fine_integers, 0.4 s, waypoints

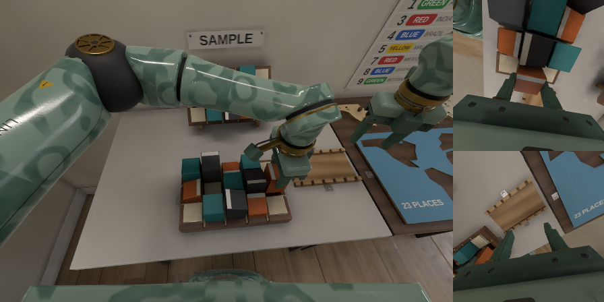R 441 -357 180, 0 0 -100, -27 -96 0, 62. L 380 -130 125, 0 0 -100, 100 9 0, 48. Base. Camera 168 -1 530, 57 0 -82, -1 -100 0
44127,-35671,18027,31105,-4277,54,6202,38046,-12951,12527,-21173,-23156,-24,4790,0,0,0

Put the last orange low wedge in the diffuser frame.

44097,-35654,18056,31104,-4278,53,6202,38093,-12970,11878,-21202,-23164,-17,3796,-3,11,0
